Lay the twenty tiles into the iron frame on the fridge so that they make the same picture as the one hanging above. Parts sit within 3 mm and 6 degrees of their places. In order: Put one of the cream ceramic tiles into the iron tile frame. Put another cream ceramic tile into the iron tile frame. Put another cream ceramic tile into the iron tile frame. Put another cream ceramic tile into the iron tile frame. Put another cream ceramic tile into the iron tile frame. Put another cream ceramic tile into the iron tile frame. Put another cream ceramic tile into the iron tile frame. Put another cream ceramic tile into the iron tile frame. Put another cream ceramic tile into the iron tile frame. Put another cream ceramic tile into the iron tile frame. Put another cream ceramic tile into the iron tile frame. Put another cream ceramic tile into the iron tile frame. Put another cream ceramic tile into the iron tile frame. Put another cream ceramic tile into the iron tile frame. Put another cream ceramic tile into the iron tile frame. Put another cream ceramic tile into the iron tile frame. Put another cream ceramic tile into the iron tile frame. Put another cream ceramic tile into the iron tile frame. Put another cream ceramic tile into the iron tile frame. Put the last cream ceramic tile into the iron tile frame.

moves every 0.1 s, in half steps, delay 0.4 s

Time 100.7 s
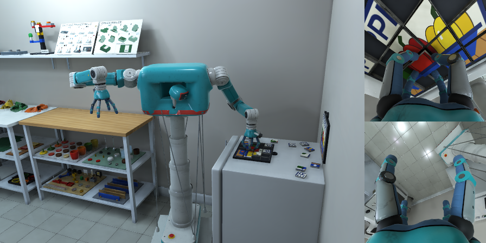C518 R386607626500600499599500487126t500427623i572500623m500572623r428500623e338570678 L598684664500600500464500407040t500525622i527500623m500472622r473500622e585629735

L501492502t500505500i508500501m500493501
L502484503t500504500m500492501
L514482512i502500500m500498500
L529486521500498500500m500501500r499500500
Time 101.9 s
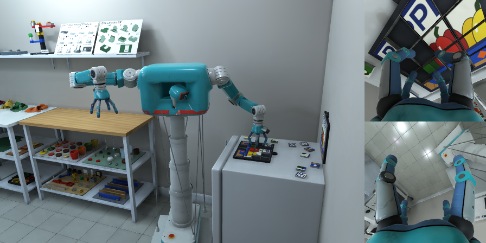C518 R386607626500600499599500487126t500427623i572500623m500572623r428500623e338570678 L613681675500600500468500405056t500534623i535500623m500465623r466500623e587621741

L573498552
L564500547499496498500
L546502533e508498497
L526504520502498499500e504504495
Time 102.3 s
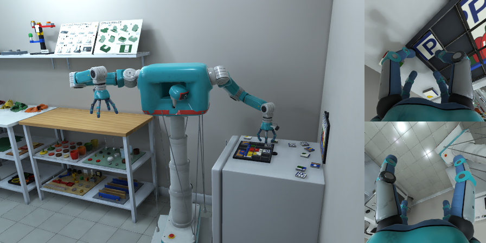C518 R386607626500600499599500487126t500427623i572500623m500572623r428500623e338570678 L630681687499600500472500404056t500534623i535500623m500465623r466500623e589614745

L512502509
hold
hold
hold
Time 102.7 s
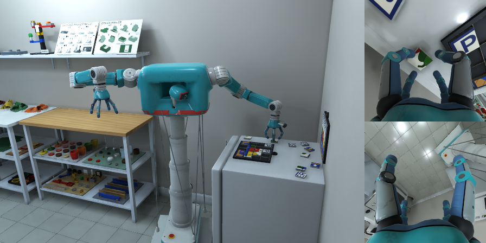C518 R386607626500600499599500487126t500427623i572500623m500572623r428500623e338570678 L643682697500600499474499403056t500534623i535500623m500465623r466500623e593611745

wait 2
L498506501
L498514504
L498520504
L501520502
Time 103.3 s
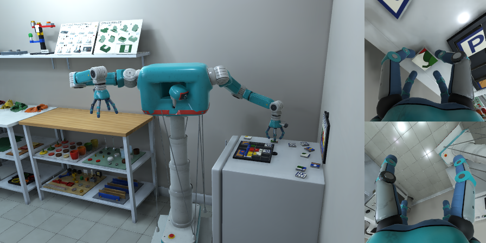C518 R386607626500600499599500487126t500427623i572500623m500572623r428500623e338570678 L645682698500600500475500403056t500534623i535500623m500465623r466500623e593611744

L500516500
L500510500
hold
hold
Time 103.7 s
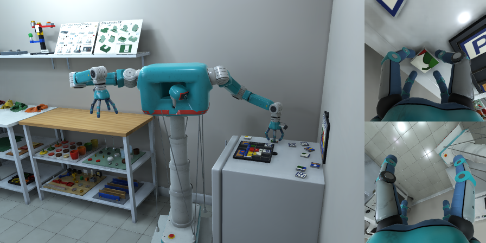C518 R386607626500600499599500487126t500427623i572500623m500572623r428500623e338570678 L645686698500600500475500403056t500534623i535500623m500465623r466500623e592613744

hold
Lt500496500i496500500m500505500r505500500
L500496500
Li496500500
L500498500t500496500i496500500m500504500r505500500
L500500500i496500500m500504500r505500500
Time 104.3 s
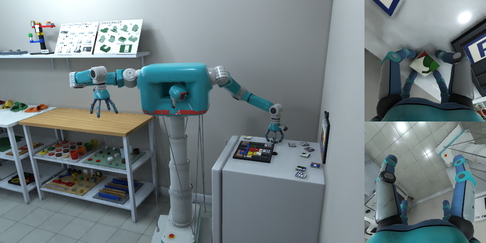C518 R386607626500600499599500487126t500427623i572500623m500572623r428500623e338570678 L645688698500600500475500403055t500534623i535500623m500465623r466500623e592614743

Lt500496500i496500500m500504500r505500500
Lt500496500i496500500m500499500r499500500
L500496500t500499500i497500499m500504499r504500499
L500486500t500495498i490500497m500511496r511500496
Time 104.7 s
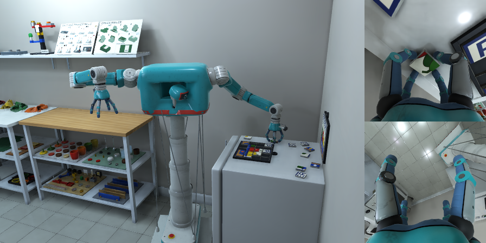C518 R386607626500600499599500487126t500427623i572500623m500572623r428500623e338570678 L645687698500600500475500403046t500530623i530500623m500470623r471500623e592614743

L500472500500502500500t500490496i484500494m500518494r518500493
L491466495500514500500i484500494e499488511
L481468485500530500500e491500507
L465478469500552500500e490506503
L454490457500572500500e490512497
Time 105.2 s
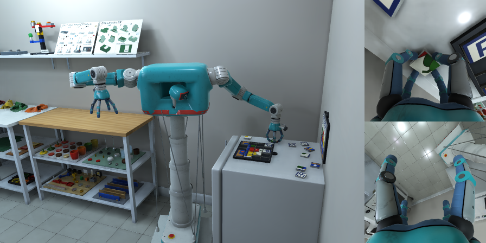C518 R386607626500600499599500487126t500427623i572500623m500572623r428500623e338570678 L645687698500600500475500403042t500527623i528500623m500472623r473500623e593613743

L449498454500580500500e494514495
L449498454500582500500e503502498
L449498454500582500500
L449496454500582500500
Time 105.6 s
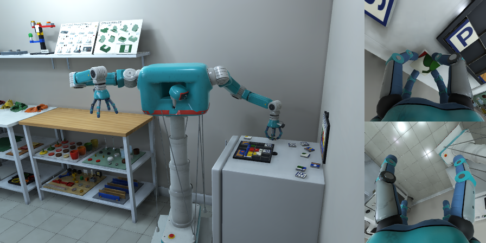C518 R386607626500600499599500487126t500427623i572500623m500572623r428500623e338570678 L641681695500600500454500411040t500526623i527500623m500473623r474500623e591612745

L448496452498582501500
L449498454498580501500e529486485
L453498456499576498500e528492481
L458498462499566498500e528492481
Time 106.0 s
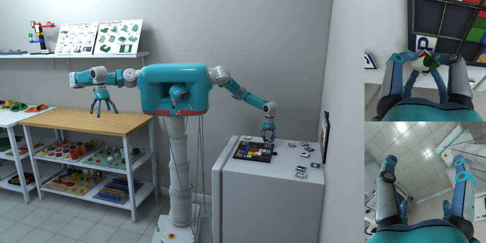C518 R386607626500600499599500487126t500427623i572500623m500572623r428500623e338570678 L630681685500600501411500454040t500526623i527500623m500473623r474500623e592613744

L469498473500548500500e523494484
L483498485500528500500
L492500493498512501500
L498502497
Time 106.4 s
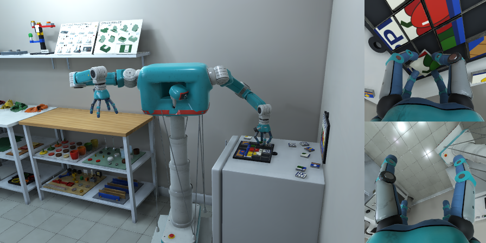C518 R386607626500600499599500487126t500427623i572500623m500572623r428500623e338570678 L619681675500600500401500511040t500526623i527500623m500473623r474500623e599609741

hold
hold
L501498502
hold
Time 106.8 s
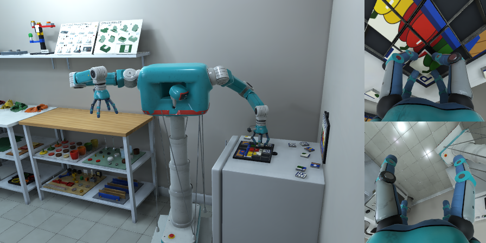C518 R386607626500600499599500487126t500427623i572500623m500572623r428500623e338570678 L614681671500600500407500536040t500526623i527500623m500473623r474500623e602608739

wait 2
L499502506502502499500
L499508511
L497510510
L498508504
hold
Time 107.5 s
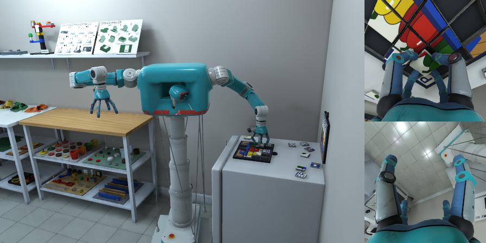C518 R386607626500600499599500487126t500427623i572500623m500572623r428500623e338570678 L614681670500600499407500535040t500526623i527500623m500473623r474500623e602608739

hold
hold
L500500500t500495498i492500497m500508497r508500497
Lt500499500i499500500m500501500r501500500
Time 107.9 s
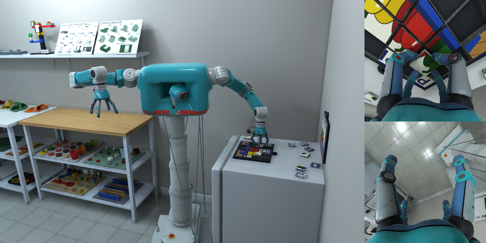C518 R386607626500600499599500487126t500427623i572500623m500572623r428500623e338570678 L614684672500600500407500536040t500526623i527500623m500473623r474500623e601609739

L500500500t500502500i501500500m500499500r499500500
Lt500503500i503500500m500498500r497500500
Lt500504500i504500500m500497500r497500500
L500496500t500505500i506500500m500495500r494500500
L500490500t500504500
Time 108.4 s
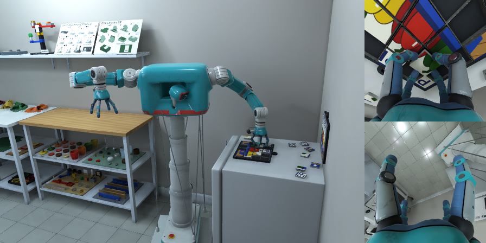C518 R386607626500600499599500487126t500427623i572500623m500572623r428500623e338570678 L614684672500600500407500536041t500527623i528500623m500472623r473500623e601609739

L503484500500498500500t500503500
L518484504500486500500i501500500m500498500
L541486507500470500500
L571492510500446500500
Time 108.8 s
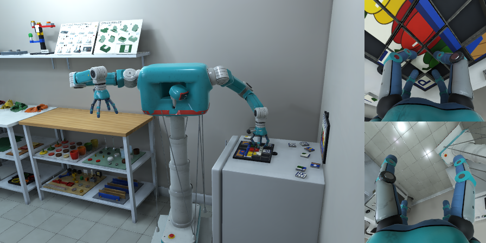C518 R386607626500600499599500487126t500427623i572500623m500572623r428500623e338570678 L614684672500600500407500536049t500531623i532500623m500469623r469500623e601609739

L595496512501426502500e496526485
L605498515500418503500
L606500516500418500500
L608498515500418500500
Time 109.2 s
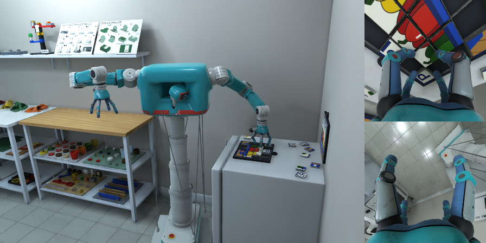C518 R386607626500600499599500487126t500427623i572500623m500572623r428500623e338570678 L618681673500600500403500526055t500534623i535500623m500466623r466500623e602608740

L607498513500418500500e522520457
L608498515500418500500e525520450
L606498516502418499500e531514443
L605498515502418499500e538504435
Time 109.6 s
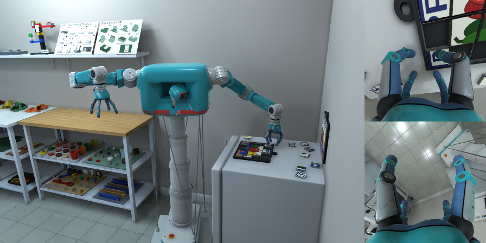C518 R386607626500600499599500487126t500427623i572500623m500572623r428500623e338570678 L640681676500600500405500469055t500534623i535500623m500465623r466500623e603613735

L605498515502418499500e542496427
L599498514500424500500e545488422
L588500512500432500500e546482419
L561502511502452499500
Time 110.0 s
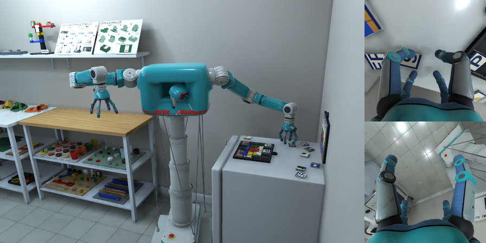C518 R386607626500600499599500487126t500427623i572500623m500572623r428500623e338570678 L663681679499600500441499420055t500534623i535500623m500465623r466500623e608616724

L536502507502472499500
L516502505502488499500
hold
hold
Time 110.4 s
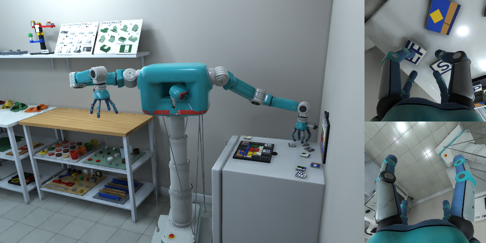C518 R386607626500600499599500487126t500427623i572500623m500572623r428500623e338570678 L684681681499600499493499400055t500534623i535500623m500465623r466500623e618614707

hold
hold
hold
L503508500501496504500
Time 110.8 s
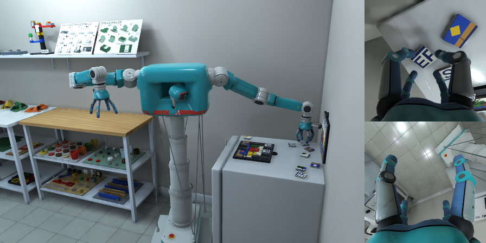C518 R385607626500600499599500487126t500427623i572500623m500572623r428500623e338570678 L688682682501600500506500400055t500534623i535500623m500465623r466500623e621612702

L506520501
L504526502
L505522496
L502522499
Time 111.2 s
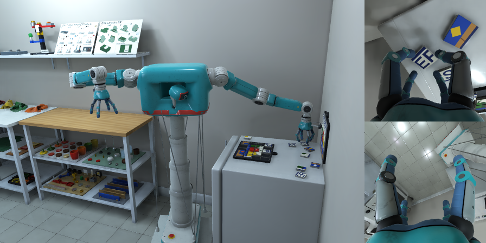C518 R386607626500600499599500487126t500427623i572500623m500572623r428500623e338570678 L689682682502600500506500400055t500534623i535500623m500465623r466500623e620612703

L500516497
hold
hold
L499502496505498509500t500496500i496500500m500504500r504500500
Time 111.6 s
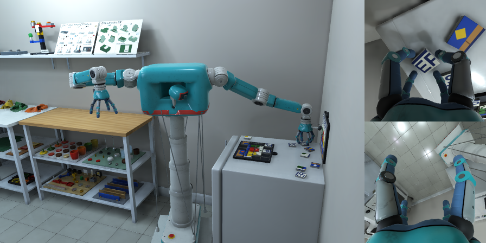C518 R385607627500600499599500487126t500427623i572500623m500572623r428500623e338570678 L689686683503600499507498400055t500534623i535500623m500465623r466500623e621613700

Li495500500
Lt500496500m500504500r504500500
Lt500496500i495500500m500499500r504500500
Lt500496500i495500500r504500500
Lt500496500i495500500r504500500
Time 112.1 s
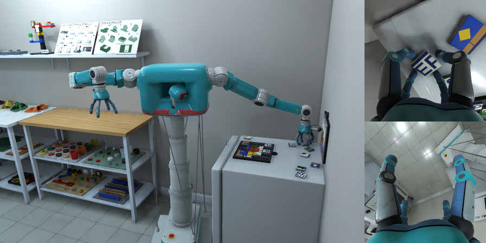C518 R385607627500600499599500487126t500427623i572500623m500572623r428500623e338570678 L689687683503600498507498400054t500533623i534500623m500466623r466500623e621614699

Lt500496500i495500500r504500500
Lt500499500i497500499m500503500
L500490497t500495498i491500497m500510498r510500497
L498476497505500509500t500490496i484500493m500516495r516500494
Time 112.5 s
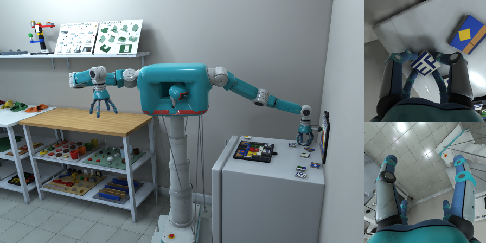C518 R385607627500600499599500487126t500427623i572500623m500572623r428500623e338570678 L689687683504600498508498400048t500528623i528500623m500467623r471500623e621614699

L484462492503502508500t500490496i483500493m500514495r517500493
L463456485502506506500m500512496
L431474486502512506500r516500494e467522561
L410490482501518504500e453532567
